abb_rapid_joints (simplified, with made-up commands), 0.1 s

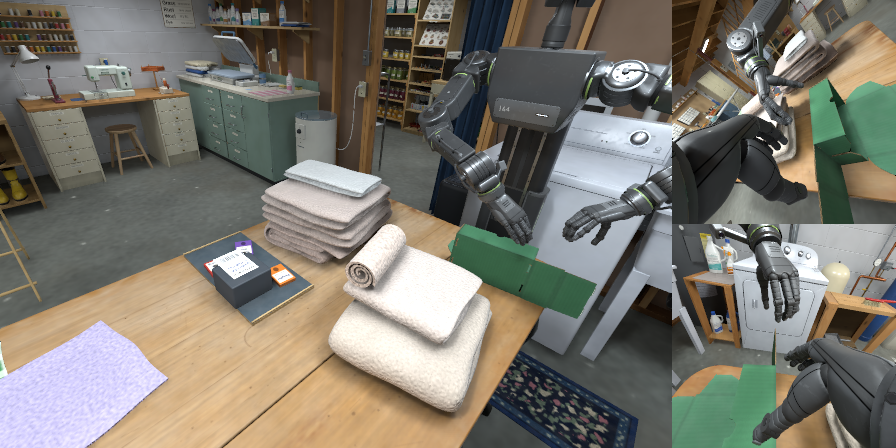R joints 60 1 -77 60 96 -62 -18, 452 149 207, -49 7 -87, 27 96 -8, 81, tips 12 -11 103, 18 89 104, 4 89 106, -11 90 102, -23 85 87. L joints 39 85 -67 114 107 -28 -49, 417 297 230, 12 -9 -99, -55 82 -14, 55, tips 12 -6 105, 18 -73 105, 4 -73 105, -10 -73 102, -23 -75 92. Torso joints 845. Base. Camera 1342 330 654, -63 -59 -51, -70 71 3
T_ROB_R: MoveAbsJ [60.1,1.3,-76.8,60.2,95.7,-62.0,-17.6], v10, fine, tool0;
T_ROB_R: g_MoveTo 80.6;
T_ROB_R: Set_thumb [12.4,-10.7,103.1];
T_ROB_R: Set_index [17.8,89.5,104.1];
T_ROB_R: Set_middle [3.6,89.3,105.6];
T_ROB_R: Set_ring [-10.8,90.3,102.1];
T_ROB_R: Set_little [-22.7,85.0,87.3];
T_ROB_L: MoveAbsJ [38.8,85.0,-66.8,114.5,107.2,-27.5,-49.3], v10, fine, tool0;
T_ROB_L: g_MoveTo 54.8;
T_ROB_L: Set_thumb [12.4,-5.8,104.6];
T_ROB_L: Set_index [17.9,-73.0,105.4];
T_ROB_L: Set_middle [3.7,-73.5,105.0];
T_ROB_L: Set_ring [-10.2,-73.3,102.4];
T_ROB_L: Set_little [-23.2,-74.9,91.8];
Set_torso [844.8];
Set_base [0.0,0.0,0.0];

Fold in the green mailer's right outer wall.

T_ROB_R: MoveAbsJ [60.1,1.2,-77.1,59.7,95.9,-61.8,-18.1], v20, fine, tool0;
T_ROB_R: Set_thumb [12.5,-10.1,103.4];
T_ROB_R: Set_index [17.7,88.8,104.5];
T_ROB_R: Set_middle [3.7,89.2,105.5];
T_ROB_R: Set_little [-23.3,87.5,86.2];
T_ROB_L: MoveAbsJ [39.3,84.9,-67.5,114.3,107.4,-27.4,-49.7], v30, fine, tool0;
T_ROB_L: Set_thumb [12.5,-5.5,104.6];
T_ROB_L: Set_index [17.8,-73.3,105.4];
T_ROB_L: Set_middle [3.3,-73.7,105.1];
T_ROB_L: Set_ring [-10.2,-73.2,102.4];
T_ROB_L: Set_little [-23.0,-74.7,91.3];
Set_torso [841.3];
